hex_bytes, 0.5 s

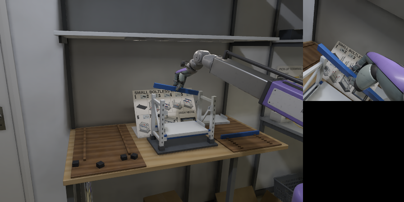R 141 225 1173, -26 96 6, -38 -15 91, 7, tips 16 37 122, 22 59 122, 4 58 123, -12 56 119, -28 56 107. Base. Camera 544, 0 25 97, 100 -1 0

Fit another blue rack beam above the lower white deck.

6C58D38E89E88997F4FFF800800800800800800800800800800800800800800800800800800
